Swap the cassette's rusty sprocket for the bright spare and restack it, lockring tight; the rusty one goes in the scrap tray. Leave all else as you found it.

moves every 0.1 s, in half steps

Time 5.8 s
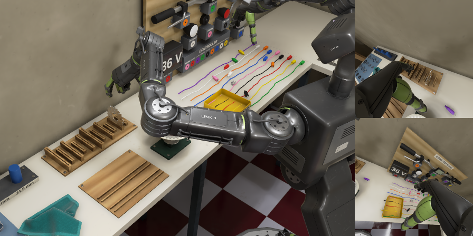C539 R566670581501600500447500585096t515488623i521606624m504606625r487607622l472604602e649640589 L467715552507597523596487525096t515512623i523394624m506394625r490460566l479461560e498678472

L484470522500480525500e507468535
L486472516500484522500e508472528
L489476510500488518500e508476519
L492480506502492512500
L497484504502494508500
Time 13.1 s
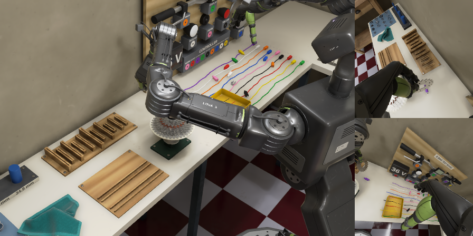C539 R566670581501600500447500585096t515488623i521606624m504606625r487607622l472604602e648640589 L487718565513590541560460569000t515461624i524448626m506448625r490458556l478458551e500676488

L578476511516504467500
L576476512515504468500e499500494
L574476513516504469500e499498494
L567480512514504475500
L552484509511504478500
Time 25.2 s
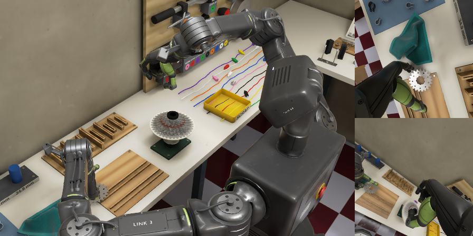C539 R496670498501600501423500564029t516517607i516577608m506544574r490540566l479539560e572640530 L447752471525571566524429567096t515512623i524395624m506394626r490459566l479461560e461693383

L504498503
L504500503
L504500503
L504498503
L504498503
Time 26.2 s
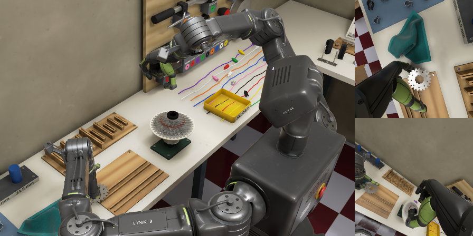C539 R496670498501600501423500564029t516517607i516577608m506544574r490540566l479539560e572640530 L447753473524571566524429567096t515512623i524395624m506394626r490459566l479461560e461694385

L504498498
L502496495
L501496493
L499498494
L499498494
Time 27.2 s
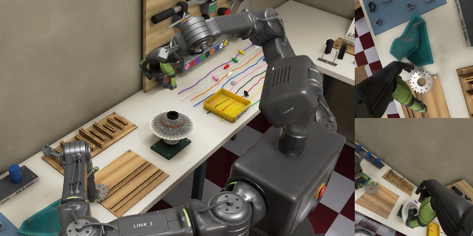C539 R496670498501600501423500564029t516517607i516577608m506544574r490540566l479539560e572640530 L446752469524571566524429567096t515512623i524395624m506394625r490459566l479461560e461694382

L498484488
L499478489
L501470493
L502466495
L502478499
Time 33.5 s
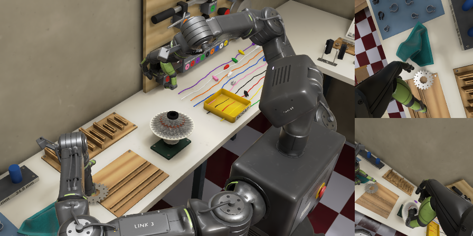C539 R496670497501600501423500564029t516517607i516577608m506544574r490540566l479539560e572639531 L445742467524571566524429567096t515512623i524395624m506394625r490459566l479461560e461689380

L536434526512508489500
L549440538517512484500
L560454545520516483500
L564460550524516481500
L564458550525516478500
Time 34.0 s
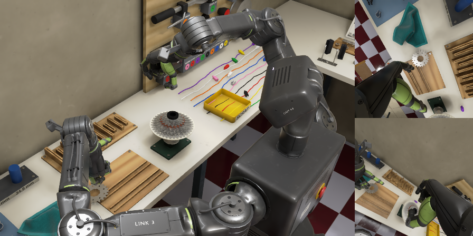C539 R496670497501600501423500564029t516517607i516577608m506544574r490540566l479539560e572639530 L459726478541554573519416551096t515512623i524394624m506394625r490459566l479461560e461688383

L564458550523516479500
L564460550524516481500
L564462548524516481500
L560464545522516482500e496508527
L549468538517512484500e497504524
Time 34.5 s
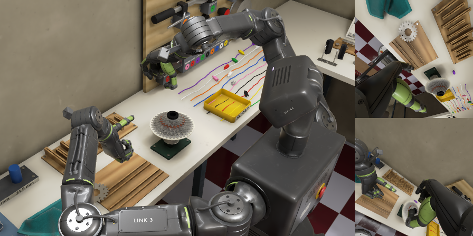C539 R496670497501600501423500564029t516517607i516577608m506544574r490540566l479539560e572639530 L476715492560528574508405529096t515512623i524394624m506394625r490459566l479461560e460690389

L534478527512508489500e499504519
L521488514508504494500
hold
L502498499
hold
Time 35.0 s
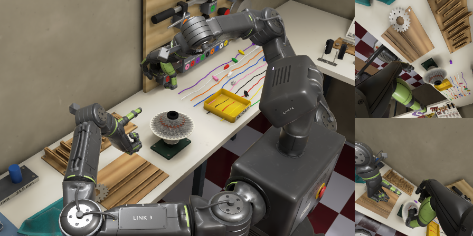C539 R496670497501600501423500564029t516517607i516577608m506544574r490540566l479539560e572639530 L481712495564520574504403523096t515512623i524394624m506394625r490459566l479461560e460691391

hold
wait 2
Lt503498501
Lt528481503i501489495m500493499r500500502l500500501
Lt554451492i502475486m499477494r499494531l500500513
Lt554424472i502469479m498463484r494455554l494482538
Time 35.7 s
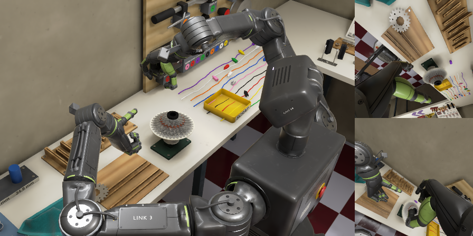C539 R496670497501600501423500564029t516517607i516577608m506544574r490540566l479539560e572639530 L481712495564520574504403523095t547492625i525382618m506383624r488461576l479461564e460691391

Lt521413455i502475479m498466481r495410535l484441538
Lt488433461m499483488r494409499l479422511
Lm500491492r495444478l487439486
Li500501500m500496496r499488492l497482491
Lt493499503i501508508m500517512r500506505l501498497
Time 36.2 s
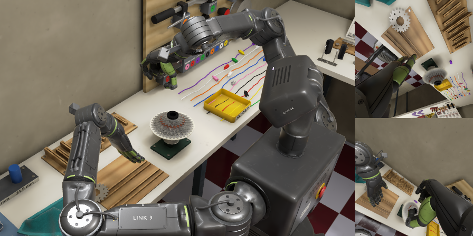C539 R496670497501600501423500564029t516517607i516577608m506544574r490540566l479539560e572639530 L481712495564520574504403523032t561400576i527358598m505348604r483360603l459382591e460691391

Lt492509511i502516515m500575520r502547519l503520511
Lt485516516i502521516m501606483r506589495l511559506
Lt479517512i501523514m501581445r506586454l517575476
Lt483511506m501533448r502547442l513552453
Lt490507502r501510464l508516460
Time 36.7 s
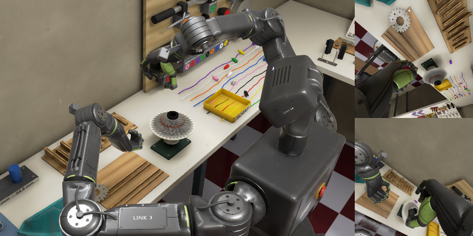C539 R496670497501600501423500564029t516517607i516577608m506544574r490540566l479539560e572639530 L481712495564520574504403523000t536417594i529387619m505460573r489463574l476463573e460691391

Lt496503500i500504502m500500493l502500483
Lt499503502i500502501m500499495r500499494l501499495
Lt500502501m500499496
R504500498498500501500 Lt500502500r500500498
R504502495496502500500 Lr500500499
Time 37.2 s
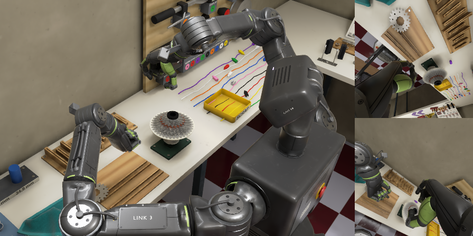C539 R496670497500600500423500564029t516517607i516577608m506544574r490540566l479539560e572639530 L481712495564520574504403523000t533421595i529390621m505459564r490462560l478462555e460691391

R504506491490504498500
R504510487486506498500e500500500
R504512482481506499500e504498500
R509514477476508497500e504500503
R509516475473512496500e500504504
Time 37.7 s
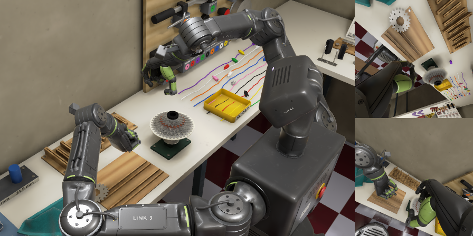C539 R496673493502599488427510567029t516517607i516577608m506544574r490540566l479539560e572640531 L481712495564520574504403523000t533422594i529390621m505460564r490462559l478462555e460691391

R509516470468516494500e499504503
R508516464464518492500e499504503
R509514461461520491500e500504504
R510514459456524489500e501504506
R511510456452528487500e501506506
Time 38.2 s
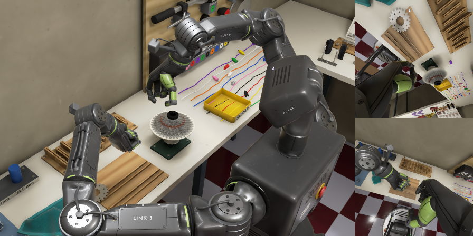C539 R498678481503587451442542570029t516517607i516577608m506544574r490540566l479539560e572640532 L481712495564520574504403523000t533422594i529390621m505460564r490462559l478462555e460691391

R512506453450532483500e501506506
R509500452449536479500e501506506
R506494452445540477500e501506506
R504486453442544472500e502506508
R502480456441548465500e502506508
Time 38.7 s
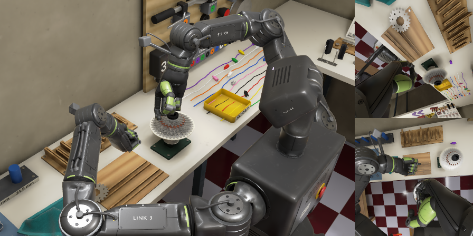C539 R499677466492553415479582553029t516517607i516577608m506544574r490540566l479539560e573642533 L481712495564520574504403523000t533422594i529390621m505460564r490462559l478462555e460691391

R497474461439552462500e502508508
R491470466438554456500e502508508
R486464473436556450500e502508508
R479460482435558444500e503508510
R475460491432560439500e503510510
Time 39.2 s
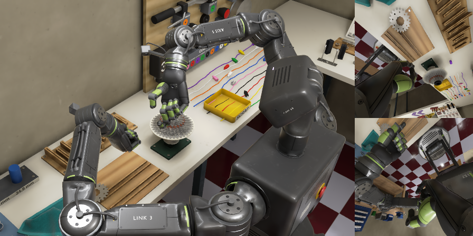C539 R494668457461513409529596501029t516517607i516577608m506544574r490540566l479539560e574643535 L481712495564520574504403523000t533422594i529390621m505460564r490462559l478462555e460691391

R466456500430560435500e503508510
R454450511426562432500e503508510
R440442523422568433500e505508509
R433438535420570438500e506506508
R434442546427566448500
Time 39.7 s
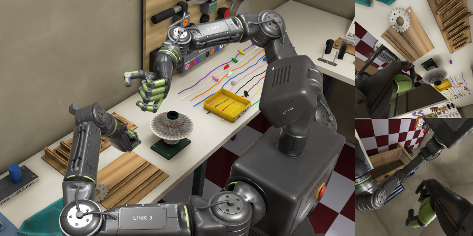C539 R476652463412500452546530416029t516517607i516577608m506544574r490540566l479539560e575644537 L481712495564520574504403523000t533422594i529390621m505460564r490462559l478462555e460691391

R438446555432564457500
R448456561435562462500
R457466568435560462500
R466476572433560463500
R475488574433558463500
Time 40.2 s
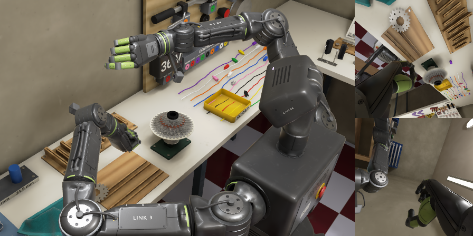C539 R461643483403524502489461409029t516517607i516577608m506544574r490540566l479539560e577644538 L481712495564520574504403523000t533422594i529390621m505460564r490462559l478462555e460691391

R486500577431556464500e506502503
R495510577432556465500e506500503
R505518574432556465500
R516530569435556466500
R521546566437558465500
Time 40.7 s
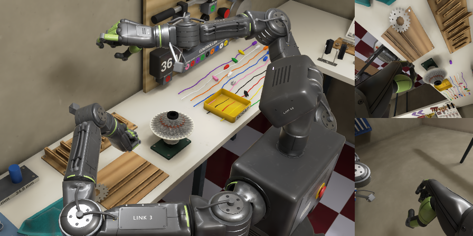C539 R461650504425564520434432468029t516517607i516577608m506544574r490540566l479539560e579644539 L481712495564520574504403523000t533422594i529390621m505460564r490462559l478462555e460691391

R526562563437560465500e499498498
R531584563433566463500e495498496
R536602560435570462500e488502495
R538608555441572465500e483504493
R542606550448574469500e479504491
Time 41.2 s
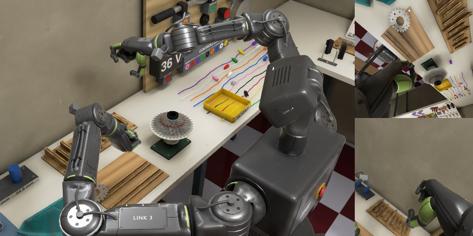C539 R470675520461592505422464552029t516517607i516577608m506544574r490540566l479539560e578644539 L481712495564520574504403523000t533422594i529390621m505460564r490462559l478462555e460691391

R546602546456574471500e477504491
R550590539465570476500e477506491
R553580536473568478500e477506491
R556572534480568479500e477508491
R556560529485564481500e479506491
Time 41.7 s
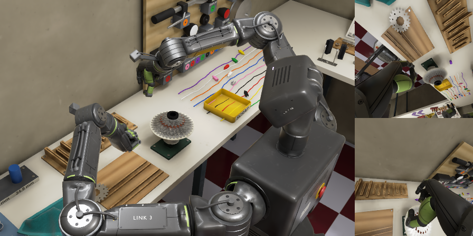C539 R484700531481598492471502596029t516517607i516577608m506544574r490540566l479539560e573646537 L481712495564520574504403523000t533422594i529390621m505460564r490462559l478462555e460691391

R556552525491560482500e480506492
R555542523494554485500e483506493
R553534520497550486500
R549528515502546486500
R545522513502540487500
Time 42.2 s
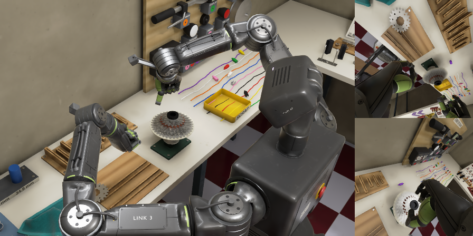C539 R499712536492599494523507597029t516517607i516577608m506544574r490540566l479539560e569648536 L481712495564520574504403523000t533422594i529390621m505460564r490462559l478462555e460691391

R540516511503534489500
R534512509503530489500
R530508505504524491500
R525506505503518494500
R520504503503514496500
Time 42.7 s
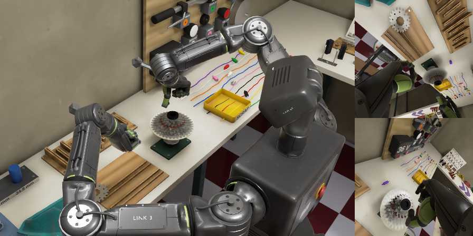C539 R507715539499600499546502589029t516517607i516577608m506544574r490540566l479539560e567649535 L481712495564520574504403523000t533422594i529390621m505460564r490462559l478462555e460691391

R513502502503508496500
hold
hold
hold
hold
R504500500501508502500
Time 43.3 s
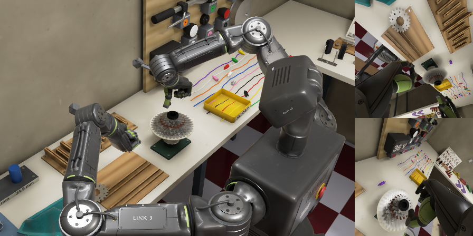C539 R509716539501600500551500586029t516517607i516577608m506544574r490540566l479539560e567649535 L481712495564520574504403523000t533422594i529390621m505460564r490462559l478462555e460691391

R504502500501516502500e490500494
R503504501500524500500
R502506499500532500500
R503508501500536500500
R503510501501536502500
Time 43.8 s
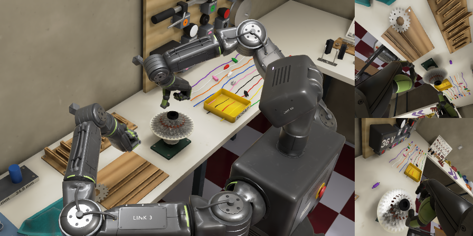C539 R509718539500600500570500571029t516517607i516577608m506544574r490540566l479539560e563651533 L481712495564520574504403523000t533422594i529390621m505460564r490462559l478462555e460691391

R504516500501534502500
R504524500498532501500
R504534500498520501500
R504540500500508500500
R504526500
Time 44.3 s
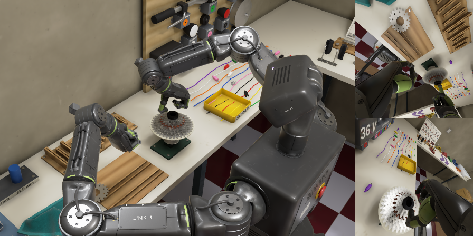C539 R509726539500600500585500553029t516517607i516577608m506544574r490540566l479539560e559657534 L481712495564520574504403523000t533422594i529390621m505460564r490462559l478462555e460691391

R502508499
hold
hold
R503498501
hold
hold
R503498501
hold
R503498501
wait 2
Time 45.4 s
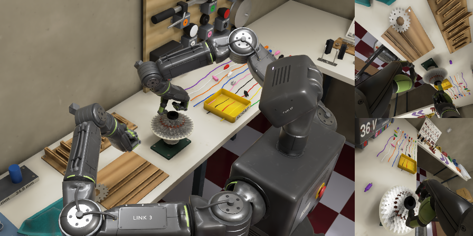C539 R509727539500600500585500553029t516517607i516577608m506544574r490540566l479539560e559658534 L481712495564520574504403523000t533422594i529390621m505460564r490462559l478462555e460691391

R503512501e496502497
R504524500501500502500
R504524498
R504516500
R504510500
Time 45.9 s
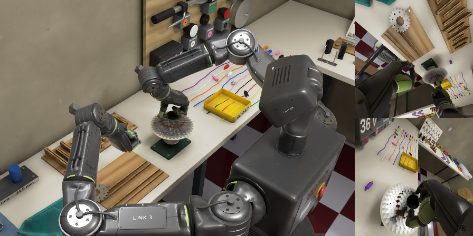C539 R509732539499600501585500553029t516517607i516577608m506544574r490540566l479539560e558659534 L481712495564520574504403523000t533422594i529390621m505460564r490462559l478462555e460691391

R504508500
hold
hold
hold
Rt501506499i500495500
hold
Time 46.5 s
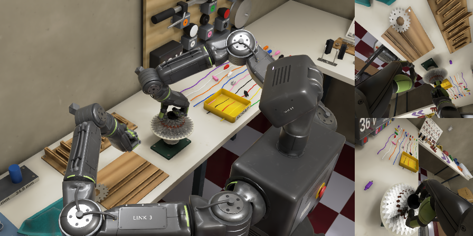C539 R509733539499600501585500553027t516518607i516576607m506544574r490540566l479539560e558660535 L481712495564520574504403523000t533422594i529390621m505460564r490462559l478462555e460691391

hold
Rt500498500i501495500
R503500501
Rt500505499i501495499m500500499r500500499l500500499
Rt501514497i502489496m500500497r500500497l500500497
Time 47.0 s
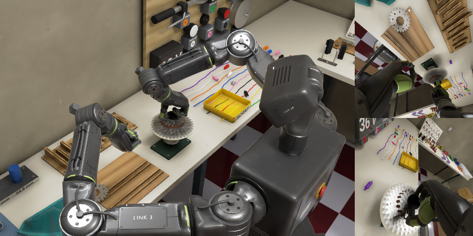C539 R509733539499600501585500553023t516519606i517571607m506544574r490540566l479539560e558660535 L481712495564520574504403523000t533422594i529390621m505460564r490462559l478462555e460691391

Rt502520494i503484493
R502500499500496500500m500500497r500500497l501500497
R503500501500486500500t502520493i503481492m500500497r500500497
R503500501498476501500t501520493m500500497r500500497l501501498
R501500502498470501500m500500497r500500497l500500498
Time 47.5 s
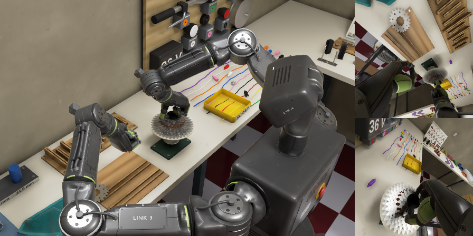C539 R509733539499600500578501563021t520522606i517571607m506544569r490540561l479540555e559659535 L481712495564520574504403523000t533422594i529390621m505460564r490462559l478462555e460691391

R502500504500464500500
R502500504501458502500m500500497r500501497l500500498
R502500504501450502500e522482507
R502500504500440500500t497520493m500500497l500501498
R502500504500428500500r499501498
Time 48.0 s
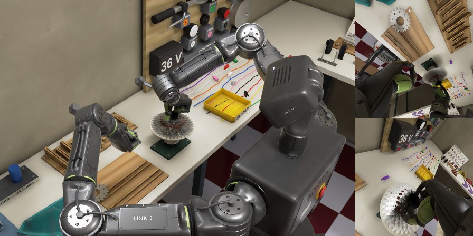C539 R509733539499600500542500591021t519522607i517571608m506544564r490541557l479540552e564655537 L481712495564520574504403523000t533422594i529390621m505460564r490462559l478462555e460691391

R502500504500416500500e549482524
R503500501500430500500m500501499r500501499l500501499
R503500501500464500500
R503500501500488500500r500502499
hold
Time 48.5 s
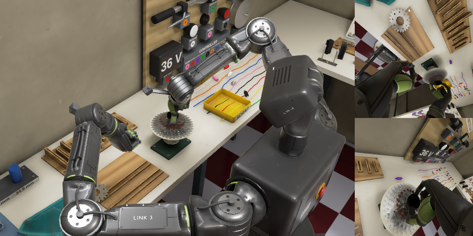C539 R509733540499600500503500600021t517522607i518571608m506545563r490543556l478542551e572652541 L481712495564520574504403523000t533422594i529390621m505460564r490462559l478462555e460691391

hold
hold
R503498501500460500500t500517493i502483492
R501498502500416500500t500516494i502484493e565498534
R503498501498400501500t501514495i502485494
R503498501499400503500i502486495e592534551
